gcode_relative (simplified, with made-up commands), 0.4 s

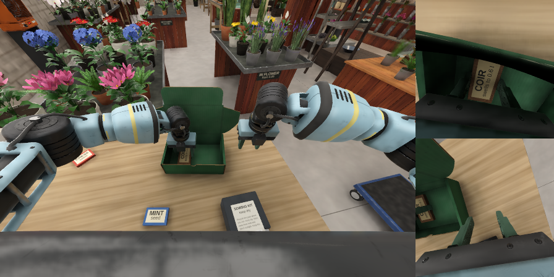R 478 -150 145, 14 1 -99, -1 -100 -1, 51. L 527 104 20, 0 0 -100, -1 -100 0, 57. Base. Head 0 50. Camera 170 0 549, 64 0 -76, 0 -100 0

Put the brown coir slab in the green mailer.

T2 G91 G1 X0.0 Y0.0 Z0.0 A0.1 B0.0 C0.0 S72.4
